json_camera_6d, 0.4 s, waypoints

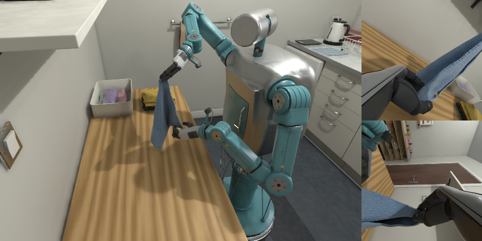R -71 -177 939, -74 65 19, 0 29 -96, 0, tips 19 40 125, 21 54 127, 4 44 125. L -2 26 1039, -32 -29 90, 87 -47 16, 30, tips 15 -24 125, 21 -69 125, 4 -70 125. Base. Camera 772, 0 -83 -56
{"right": {"position": [-0.071, -0.177, 0.939], "rotation": [0.678, 0.703, 0.214, 0.002, 0.289, -0.957], "gripper": 0.000, "thumb": [0.019, 0.040, 0.125], "index": [0.021, 0.054, 0.127], "middle": [0.004, 0.044, 0.125]}, "left": {"position": [-0.002, 0.026, 1.039], "rotation": [-0.377, -0.836, -0.399, 0.869, -0.469, 0.160], "gripper": 0.030, "thumb": [0.015, -0.024, 0.125], "index": [0.021, -0.069, 0.125], "middle": [0.004, -0.070, 0.125]}, "base": [0.000, 0.000, 0.000]}

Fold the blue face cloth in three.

{"right": {"position": [-0.071, -0.177, 0.939], "rotation": [0.678, 0.703, 0.214, 0.003, 0.289, -0.957], "gripper": 0.000, "thumb": [0.021, 0.082, 0.101], "index": [0.018, 0.024, 0.110], "middle": [0.006, 0.033, 0.117]}, "left": {"position": [-0.002, 0.026, 1.039], "rotation": [-0.377, -0.836, -0.398, 0.869, -0.468, 0.162], "gripper": 0.016, "thumb": [0.015, -0.032, 0.125], "index": [0.021, -0.060, 0.125], "middle": [0.004, -0.063, 0.125]}, "base": [0.000, 0.000, 0.000]}
